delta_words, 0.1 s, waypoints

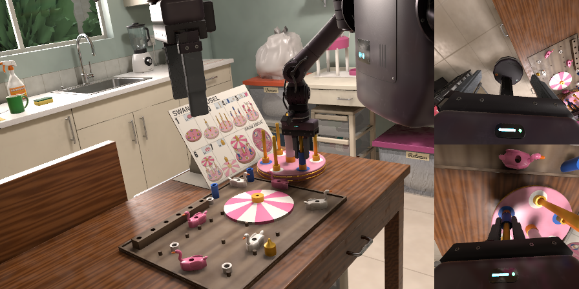R 220 506 1332, 0 100 0, -84 0 54, 22. L -51 108 541, 0 100 0, -26 0 96, 110. Base. Camera 586, -4 31 95, 99 13 0

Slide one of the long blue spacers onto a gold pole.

R down 1 tipaway 0 open 18 L right 0 cw 1 B500500500
